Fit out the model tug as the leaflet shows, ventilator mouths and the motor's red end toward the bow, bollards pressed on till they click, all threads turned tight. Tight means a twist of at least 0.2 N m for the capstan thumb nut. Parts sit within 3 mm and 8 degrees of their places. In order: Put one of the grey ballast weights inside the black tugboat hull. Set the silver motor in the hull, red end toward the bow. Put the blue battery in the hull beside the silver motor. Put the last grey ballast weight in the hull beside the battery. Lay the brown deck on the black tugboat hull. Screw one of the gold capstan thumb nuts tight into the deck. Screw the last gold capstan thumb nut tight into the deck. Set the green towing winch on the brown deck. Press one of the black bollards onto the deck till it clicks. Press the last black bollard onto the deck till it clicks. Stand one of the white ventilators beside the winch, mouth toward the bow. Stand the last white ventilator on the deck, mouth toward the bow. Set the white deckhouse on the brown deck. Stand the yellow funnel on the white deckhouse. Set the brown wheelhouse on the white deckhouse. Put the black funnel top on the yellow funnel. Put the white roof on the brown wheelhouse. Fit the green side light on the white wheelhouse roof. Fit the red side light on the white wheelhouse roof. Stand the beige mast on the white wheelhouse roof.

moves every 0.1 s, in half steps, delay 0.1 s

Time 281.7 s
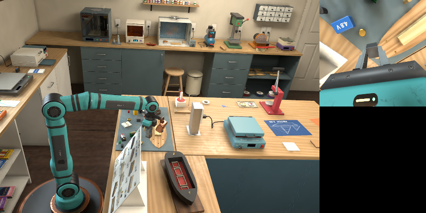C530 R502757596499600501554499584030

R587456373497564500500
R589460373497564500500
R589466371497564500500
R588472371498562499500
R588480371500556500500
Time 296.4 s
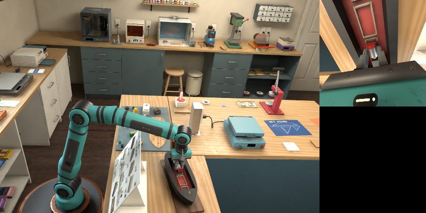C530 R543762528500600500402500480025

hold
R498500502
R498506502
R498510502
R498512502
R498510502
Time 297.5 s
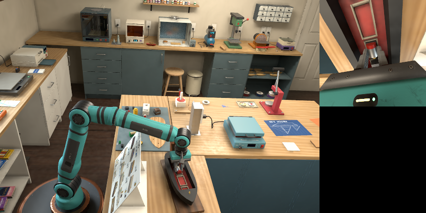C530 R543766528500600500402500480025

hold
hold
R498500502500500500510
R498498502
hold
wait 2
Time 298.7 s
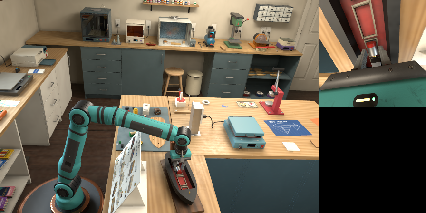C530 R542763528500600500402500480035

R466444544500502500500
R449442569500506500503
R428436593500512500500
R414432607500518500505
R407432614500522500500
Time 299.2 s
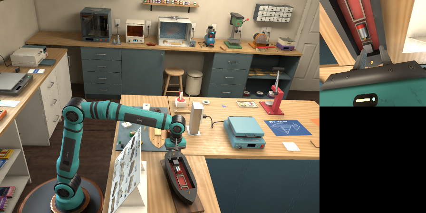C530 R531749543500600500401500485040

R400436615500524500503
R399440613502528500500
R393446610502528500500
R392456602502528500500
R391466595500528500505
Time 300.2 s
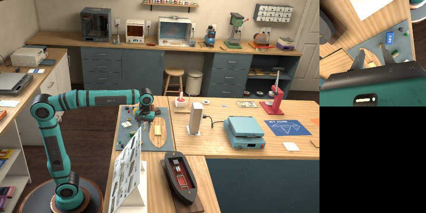C530 R489737583500600500403500523048

R409602554502522500500
R430618539502518499500
R452618526503512501500
R474596516
R488568507
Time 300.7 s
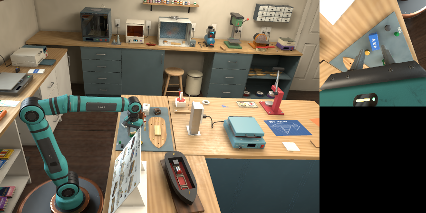C530 R473760593500600500407500535048

R494536502500502500500
R497514499
hold
hold
hold
hold
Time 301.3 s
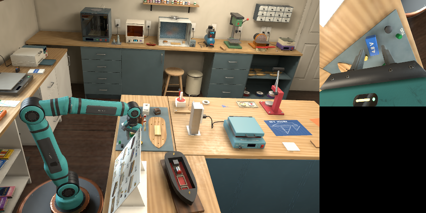C530 R472767593500600500407500537048

hold
R499500498
hold
hold
R497498499
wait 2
R497516499
R497532499
R498542501
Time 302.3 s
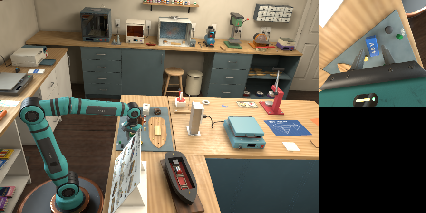C530 R472769593500600500407500537048

R498538501
R498524501
hold
hold
R497498499502500499477
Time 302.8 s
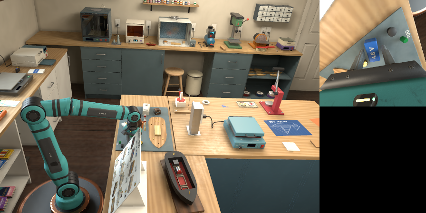C530 R472774593500600500407500537048

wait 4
R499498498500500500492
hold
hold
R498498501
hold
hold
hold
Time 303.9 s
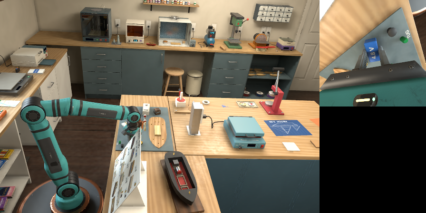C530 R472774593500600500407500537031

R498484501
R502468499
R522448502
R548436503499498498500
R584430500500492500500
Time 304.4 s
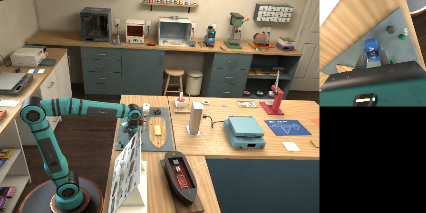C530 R475768593500600501407500536031

R613428493500488500500
R633434478500484500500
R639440462499480498500
R631448443499478498500
R618456426498478499500
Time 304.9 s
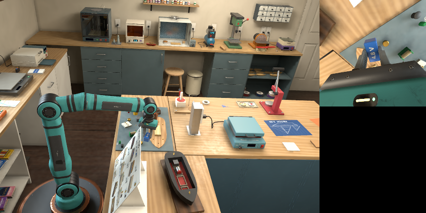C530 R502754588500600501403500525031

R608464406498476499500
R600468388498474498500
R590474372500474500500
R579480359500472500500
R569486352500472500500
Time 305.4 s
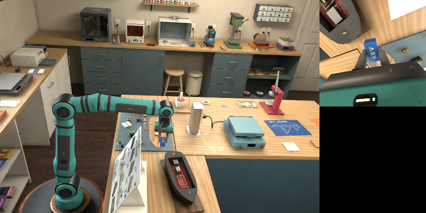C530 R524748565500600501400500506031

R561492348498472498500
R555500347498474498500
R554506347498476498500
R554516347498478500500
R555526353498480500500
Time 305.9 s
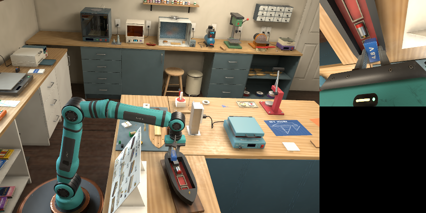C530 R537748532500600501401500487031

R552540368498486500500
R546552392498490500500
R532554429
R518548463
R507530487
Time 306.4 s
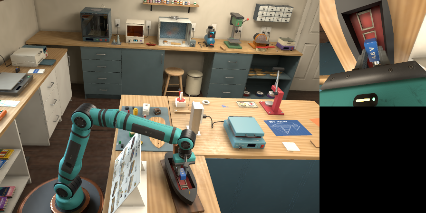C530 R546759511500600501402500480031

hold
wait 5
R497496504
hold
hold
R497496504
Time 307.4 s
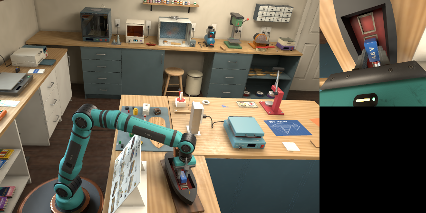C530 R546761511500600500402500480031

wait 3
R500500502
R500504502
R498508502
R498510502
R498510502
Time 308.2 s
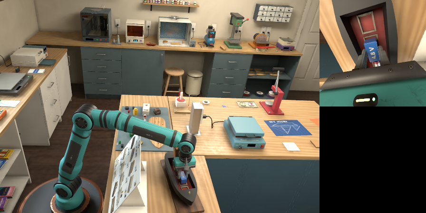C530 R546762511500600500402500480031

R498510502
R498510502
R498510502
R498510502
R498506502
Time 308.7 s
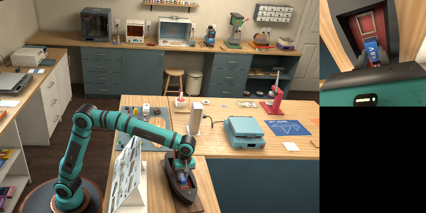C530 R546765511500600500402500480031

hold
hold
R500500502500498500510
R500498502
hold
hold
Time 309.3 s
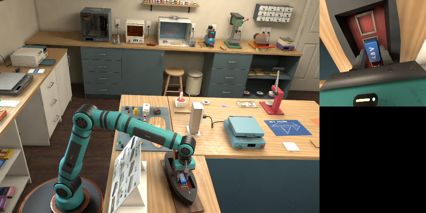C530 R546766511500600500402500479041

hold
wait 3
R498478502
R498460502
R495446505
R493444515
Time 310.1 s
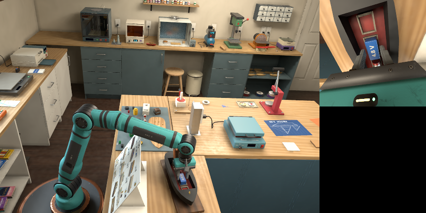C530 R546762511500600500402500479041

R481450539
R469458569
R453464602500502500500
R444468627
R437474644
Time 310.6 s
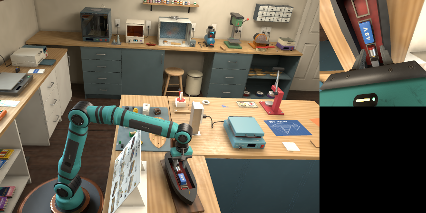C530 R540752526500600500402500480041

R434478650500502500500
R434484652
R432486652
R433490650502502500500
R434490650502504500500
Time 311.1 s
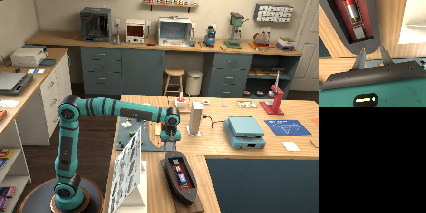C530 R527749555500600499402500481041

R434492650
R433494652
R432496652502502500500
R432500652502504500497
R433502651502504500497
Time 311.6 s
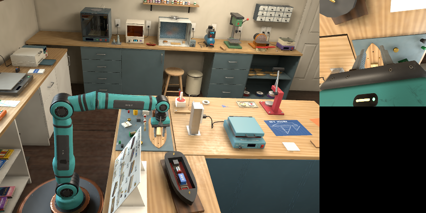C530 R512748590500600499401500483039

R434504651
R433504649502502500500
R433506651
R434510650502504500500
R434512650
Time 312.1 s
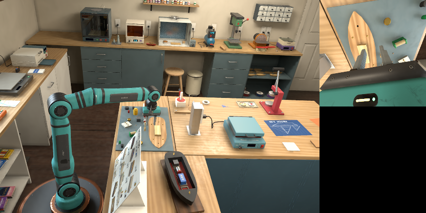C530 R498750622500600499401500485038

R435516650
R434520650502502500500
R433528648
R436538645502502500500
R442550630
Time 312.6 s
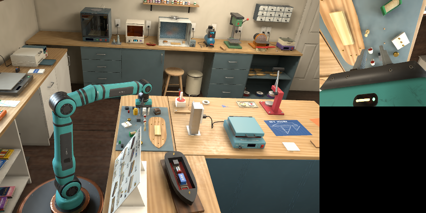C530 R486754651500600499401500487038

R453558609
R466556572
R483550540
R492530515
R498514504
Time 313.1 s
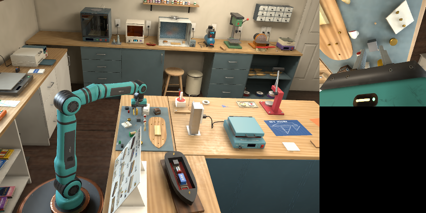C530 R478766669500600500401500487038

hold
hold
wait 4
R499498496
hold
hold
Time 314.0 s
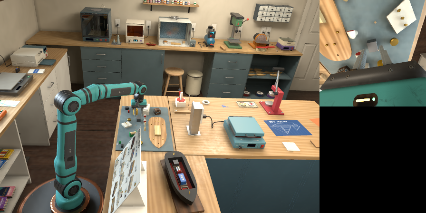C530 R478767669500600500401500487038

R499496496
hold
hold
R498514498
R498530498
R498540498
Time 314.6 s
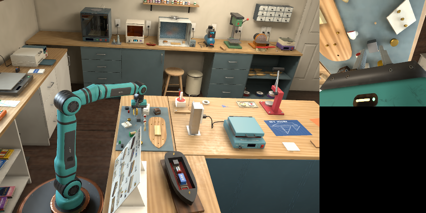C530 R478768669500600500401500487038

R498534498
R498520498
hold
hold
R498498498500502500485
